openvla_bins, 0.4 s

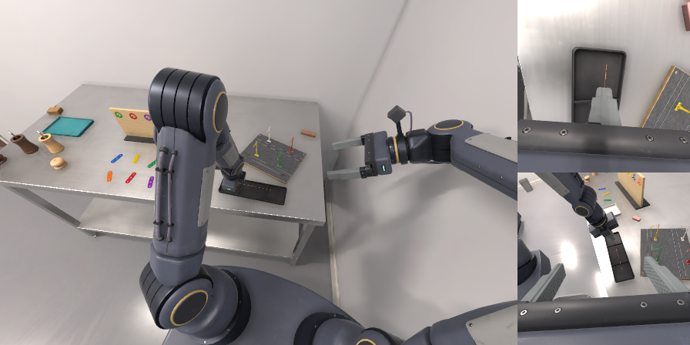R 200 -34 541, -82 13 55, 34 -67 66, 110. L -97 38 822, -5 32 95, 22 -92 33, 0. Camera 716, 0 -61 -79

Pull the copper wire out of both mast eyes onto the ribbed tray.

128 128 128 128 128 128 255 128 136 138 126 128 128 0
